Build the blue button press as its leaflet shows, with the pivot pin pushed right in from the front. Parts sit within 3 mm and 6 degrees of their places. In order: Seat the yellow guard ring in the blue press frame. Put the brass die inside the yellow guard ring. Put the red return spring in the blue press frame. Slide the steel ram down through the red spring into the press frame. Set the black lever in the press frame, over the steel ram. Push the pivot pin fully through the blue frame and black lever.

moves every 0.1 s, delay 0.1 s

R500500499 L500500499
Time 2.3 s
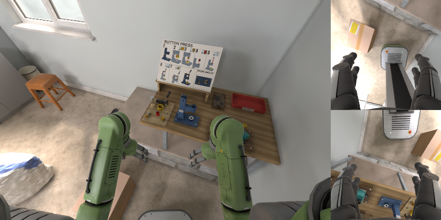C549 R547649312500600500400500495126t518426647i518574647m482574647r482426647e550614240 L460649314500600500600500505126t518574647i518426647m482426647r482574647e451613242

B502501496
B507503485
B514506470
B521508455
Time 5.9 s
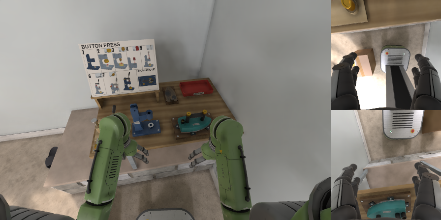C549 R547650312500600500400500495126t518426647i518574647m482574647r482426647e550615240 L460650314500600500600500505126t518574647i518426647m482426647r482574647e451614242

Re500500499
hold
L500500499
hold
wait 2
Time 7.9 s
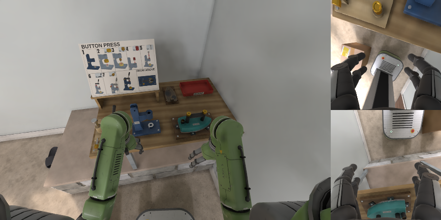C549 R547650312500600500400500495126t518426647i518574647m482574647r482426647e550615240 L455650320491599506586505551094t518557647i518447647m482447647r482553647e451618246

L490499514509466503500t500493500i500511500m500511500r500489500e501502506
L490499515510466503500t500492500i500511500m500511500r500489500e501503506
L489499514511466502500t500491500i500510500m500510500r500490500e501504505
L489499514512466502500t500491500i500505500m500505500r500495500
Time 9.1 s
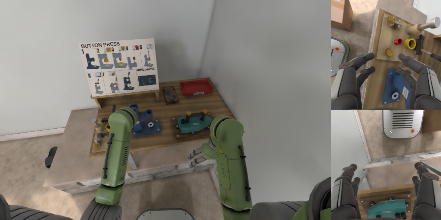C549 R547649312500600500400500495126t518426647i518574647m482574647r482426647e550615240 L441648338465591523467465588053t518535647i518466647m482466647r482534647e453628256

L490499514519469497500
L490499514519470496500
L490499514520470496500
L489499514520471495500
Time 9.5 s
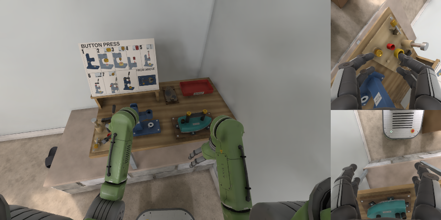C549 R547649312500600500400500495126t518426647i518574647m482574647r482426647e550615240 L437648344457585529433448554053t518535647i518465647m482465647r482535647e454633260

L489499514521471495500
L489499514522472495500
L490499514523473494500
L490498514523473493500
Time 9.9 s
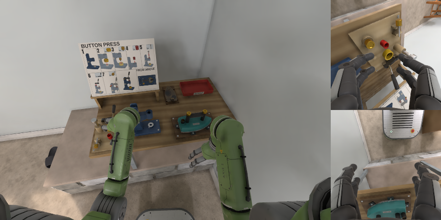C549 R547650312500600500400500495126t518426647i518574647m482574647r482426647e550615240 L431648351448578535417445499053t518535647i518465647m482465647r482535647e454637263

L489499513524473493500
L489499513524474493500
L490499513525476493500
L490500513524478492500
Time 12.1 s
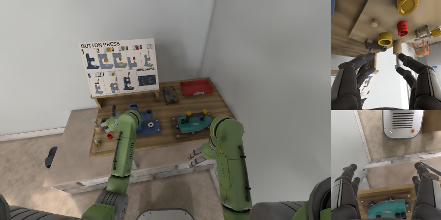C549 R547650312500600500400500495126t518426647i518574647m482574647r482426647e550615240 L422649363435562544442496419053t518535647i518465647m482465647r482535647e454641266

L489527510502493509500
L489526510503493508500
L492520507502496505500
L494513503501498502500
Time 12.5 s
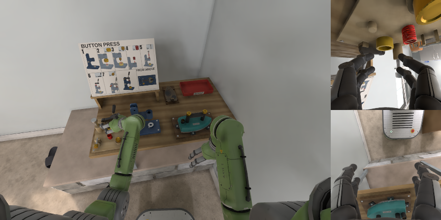C549 R547650312500600500400500495126t518426647i518574647m482574647r482426647e550615240 L418658367425553539450492414053t518535647i518465647m482465647r482535647e455641268

L496507500
L498503499
hold
L500500500
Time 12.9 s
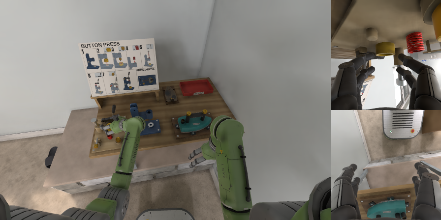C549 R547649312500600500400500495126t518426647i518574647m482574647r482426647e550615240 L416662368423551538452492413053t518535647i518465647m482465647r482535647e454641269

hold
hold
L498502499
L496505500
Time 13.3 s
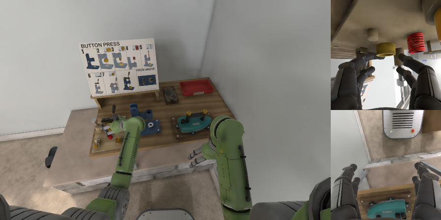C549 R547650312500600500400500495126t518426647i518574647m482574647r482426647e550615240 L416662369423551538452492413053t518535647i518465647m482465647r482535647e454641269

L496506501
L497505501500501500500
L498504501
L498502500
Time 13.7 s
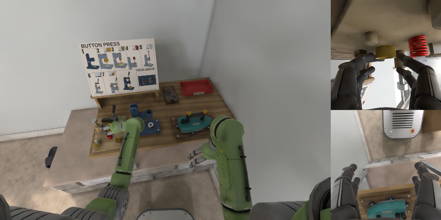C549 R547649312500600500400500495126t518426647i518574647m482574647r482426647e550615240 L414664369423551538452492413053t518535647i518465647m482465647r482535647e454642269

L499500500
hold
hold
Lt500495500i500505500m500505500r500495500
hold
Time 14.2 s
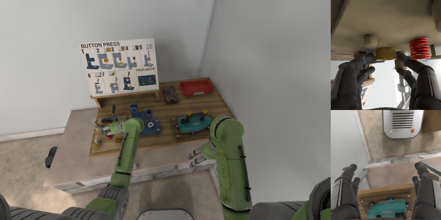C549 R547650312500600500400500495126t518426647i518574647m482574647r482426647e550615240 L414665369423551538451492413053t518535647i518465647m482465647r482535647e454642269

Lt500495500i500505500m500505500r500495500
Lt500496499i500507499m500507499r500494499
Lt500486496i500521494m500521494r500480494
Lt500477492i500533487m500532487r500468487
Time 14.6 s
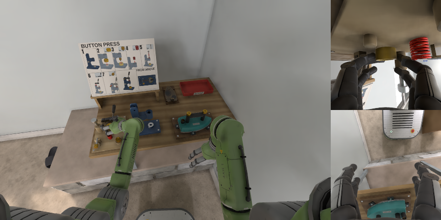C549 R547650312500600500400500495126t518426647i518574647m482574647r482426647e550615240 L414665369423551538451492413044t518530647i518470647m482471647r482529647e454642269

L500497499i500531488m500526489r500474489
L500494499t500481495i500525492m500509497r500491497
L503487496t500486497i500519495m500495504r500505504
L508480492t500490498i500514497m500491505r500509505
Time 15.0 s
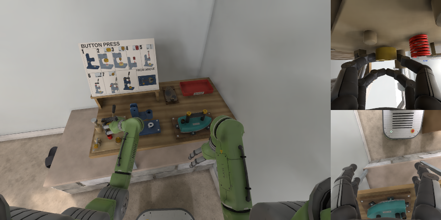C549 R547650312500600500400500495126t518426647i518574647m482574647r482426647e550615240 L414664369423551538451492413040t518528646i518472646m482494639r482506639e454642269

L518477484t500492499i500511498m500489505r500511505
L530480474500501500500t500493499i500509498m500489503r500510503
L540486467t500495499i500507499m500491502r500508502
L545490467i500506499m500493501r500506501
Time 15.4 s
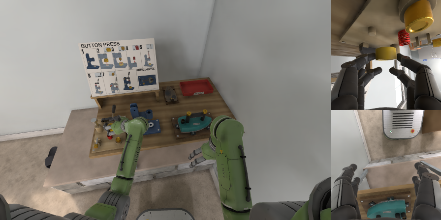C549 R547650312500600500400500495126t518426647i518574647m482574647r482426647e550615240 L423656362424552539450492414042t518529647i518471647m482482645r482518644e455642265

L548494471500500500500t500496499i500505499m500495501r500505501
L550498475500501500500r500504501
L553500481t500497499i500505499m500497501r500503501
L555501488499501500500
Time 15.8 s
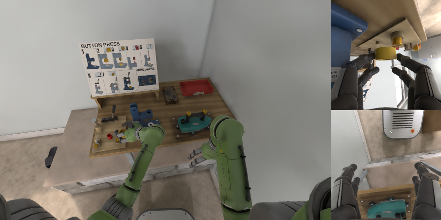C549 R547650312500600500400500495126t518426647i518574647m482574647r482426647e550615240 L443653351424551541449492415043t518529647i518470647m482477646r482523646e458643259

L556502498i500504499r500502500
L556504506500501500500
L553505516r500501500
L550505524t500496500i500507499m500501500r500498500
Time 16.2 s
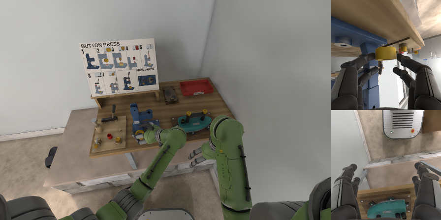C549 R547650312500600500400500495126t518426647i518574647m482574647r482426647e550615240 L464654351425551541448491415043t518529647i518470647m482475646r482525646e467640265

L542504532500501499500t500494499i500509498m500504499r500496499
L531504537500502499500i500510498r500495499
L513503535i500508499m500502500r500498500
L494502527t500496499i500506499m500499500r500501500
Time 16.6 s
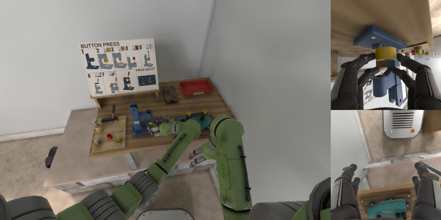C549 R547650312500600500400500495126t518426647i518574647m482574647r482426647e550615240 L482657365425551542447491416042t518529647i518471647m482478645r482522645e479632278

L483501517i500505499m500498500
L484500509t500497499m500497500r500503500
L490499504i500505499
L494499502500501500500r500502501
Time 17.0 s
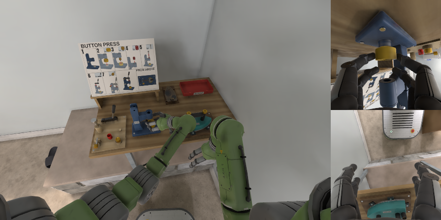C549 R547649312500600500400500495126t518426647i518574647m482574647r482426647e550615240 L477657372425551542446492416043t518529647i518470647m482476646r482524645e479630283

hold
L498500500t500495499i500507499m500502500r500498500
Lt500494499i500508498m500503499r500496499
Lr500497499
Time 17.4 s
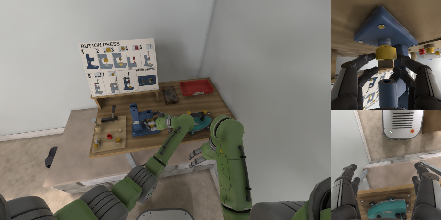C549 R547650312500600500400500495126t518426647i518574647m482574647r482426647e550615240 L476657373426551543446491416043t518529647i518470647m482476646r482524646e478631283

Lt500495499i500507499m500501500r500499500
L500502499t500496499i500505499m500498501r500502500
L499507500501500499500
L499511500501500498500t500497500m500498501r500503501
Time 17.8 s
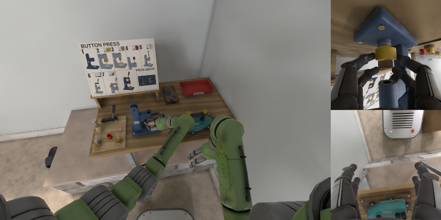C549 R547650312500600500400500495126t518426647i518574647m482574647r482426647e550615240 L476658373426551543446492416043t518529647i518470647m482477646r482523646e478631283

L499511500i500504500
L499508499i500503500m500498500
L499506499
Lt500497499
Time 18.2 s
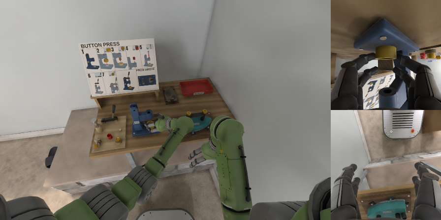C549 R547650312500600500400500495126t518426647i518574647m482574647r482426647e550615240 L476662373426552543446493416043t518529647i518470647m482475646r482525646e478631282

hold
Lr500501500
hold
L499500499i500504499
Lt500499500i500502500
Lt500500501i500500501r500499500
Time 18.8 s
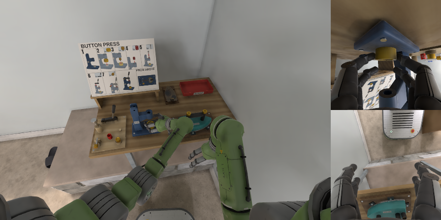C549 R547650312500600500400500495126t518426647i518574647m482574647r482426647e550615240 L476663373427552543446493416043t518529647i518470647m482474646r482526646e478631282

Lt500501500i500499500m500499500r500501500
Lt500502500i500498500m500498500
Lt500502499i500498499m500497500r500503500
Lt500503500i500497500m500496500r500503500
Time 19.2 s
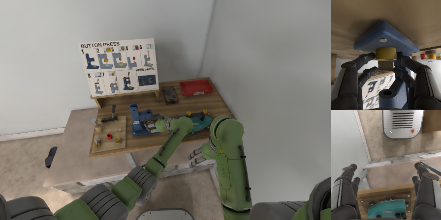C549 R547650312500600500400500495126t518426647i518574647m482574647r482426647e550615240 L475663373427552543446493416046t518531647i518469648m482473646r482527646e478631282

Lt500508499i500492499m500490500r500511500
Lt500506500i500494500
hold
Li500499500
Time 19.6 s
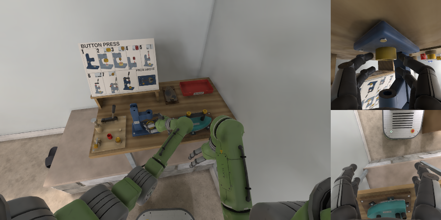C549 R547650312500600500400500495126t518426647i518574647m482574647r482426647e550615240 L475663373427552543446493416059t518537647i518463647m482465646r482535647e478631282

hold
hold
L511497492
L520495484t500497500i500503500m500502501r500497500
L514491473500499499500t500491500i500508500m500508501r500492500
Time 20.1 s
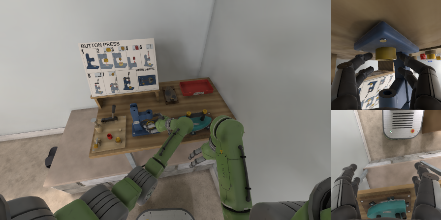C549 R547650312500600500400500495126t518426647i518574647m482574647r482426647e550615240 L477663372427552543446493416060t518538647i518462647m482463646r482538646e478631282

L498489464499497496500t500496499i500505499m500505500r500495500
L478489460498496494500t500484496i500523494m500523494r500477495
L462490462497495493500t500496500i500504500m500503500r500497500
L450494469497494492500m500501500r500499500
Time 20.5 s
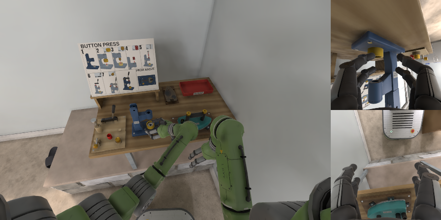C549 R546650312500600500400500495126t518426647i518574647m482574647r482426647e549615240 L478659359428556541447495415043t518530646i518471646m482471646r482529646e475635274

L446497476497494492500t500489498i500515496m500515496r500485496
L443499483497494493500t500500501i500499501m500498501r500501501
L441499489497495493500
L441499493498495493500
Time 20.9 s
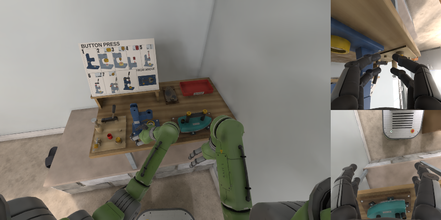C549 R547650312500600500400500495126t518426647i518574647m482574647r482426647e550615240 L458658348433566534453497412021t518520645i518483644m482483644r482517644e463640264

L444500495499495493500t500503500r500505501
L456506499499496495500i500498500
L469512502499497497500
L482512503500499499500
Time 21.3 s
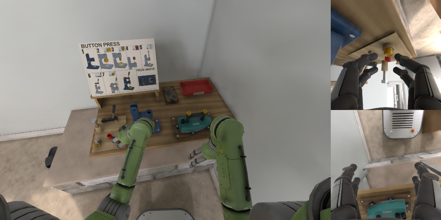C549 R547650312500600500400500495126t518426647i518574647m482574647r482426647e550615240 L436659346438573528458500409037t518527647i518474647m482473647r482526647e456642260

L490509503
L495505501
L498502500
L499500499
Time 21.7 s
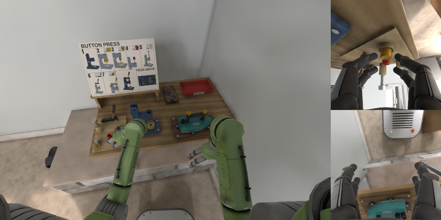C549 R547650312500600500400500495126t518426647i518574647m482574647r482426647e550615240 L430663347439574527459500409038t518527646i518473647m482473647r482527647e454643259

hold
hold
hold
Lt500495500i500505500m500505500r500495500
hold
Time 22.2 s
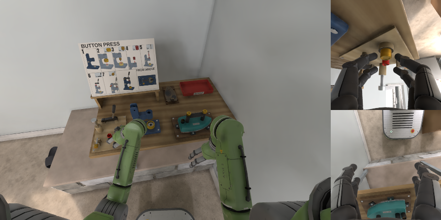C549 R547650312500600500400500495126t518426647i518574647m482574647r482426647e550615240 L430663348439574528459500409038t518527646i518473647m482473647r482527647e454643259

Li500505500m500505500r500495500
Lt500496500i500505500m500505500r500495500
Lt500496500i500505500m500505500r500495500
Li500505499m500505499r500495499
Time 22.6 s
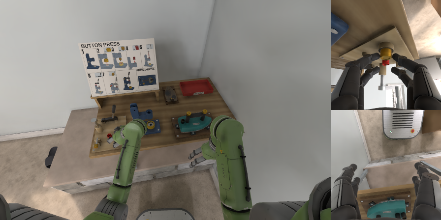C549 R547650312500600500400500495126t518426647i518574647m482574647r482426647e550615240 L430663348439574528459500409025t518521646i518479647m482479647r482520647e454643259

Lt500487495i500521492m500520492r500480492
L500500499t500476488i500535481m500533482r500467482
L500498499t500475487i500535480m500531482r500469482
L500494499t500478490i500531484m500518491r500482491
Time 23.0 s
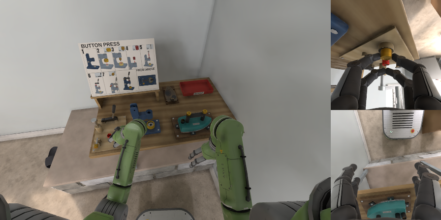C549 R547650312500600500400500495126t518426647i518574647m482574647r482426647e550615240 L430663348439574528459500409019t518518646i518483646m482495641r482505641e454643259

L505488500500499499500t500481492i500527487m500513494r500487494
L513483502500498499500t500483494i500525490m500511496r500489496
L528484504500497500500t500485495i500522491m500509496r500491496
L544489505500495500500t500487495i500520492m500507497r500493497
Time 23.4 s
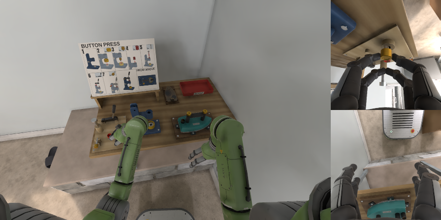C549 R547649312500600500400500495126t518426647i518574647m482574647r482426647e550615240 L432659348439574527460500408019t518518646i518483646m482494642r482505642e455642262

L554494504500494500500t500490496i500516494m500503499r500497499
L558496504500494500500t500492498i500512497m500499501r500501501
L558497503500494500500t500494498i500509497m500497501r500504501
L557496504500494499500t500495499i500507498m500495502r500505502
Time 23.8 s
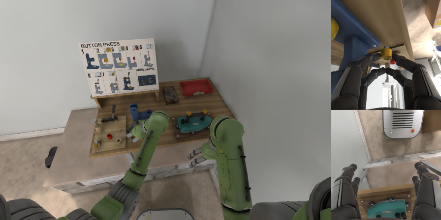C549 R547650312500600500400500495126t518426647i518574647m482574647r482426647e550615240 L456656350436574521468500405021t518518647i518482647m482493643r482507643e463638271

L556496508500494499500t500496499i500505498m500494502r500505502e531473527
L554495515500494499500t500497499r500505502
L548494524500494499500t500497499i500504499m500496501r500504501
L539495535500494499500t500498499i500503499m500497501r500504501
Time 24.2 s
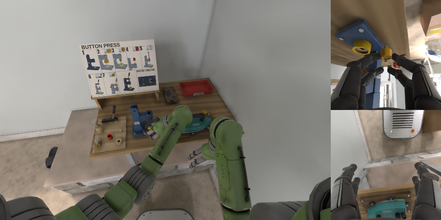C549 R547651312500600500400500495126t518426647i518574647m482574647r482426647e550616240 L476656355434574516476500403022t518519647i518481647m482488645r482512645e476629282

L523495539500495499500t500497499r500502501
L503497534500496498500t500495498i500506498m500501499r500499499
L489500522501498498500t500493498i500510497m500506498r500494498
L485501510t500492497i500511496r500493497
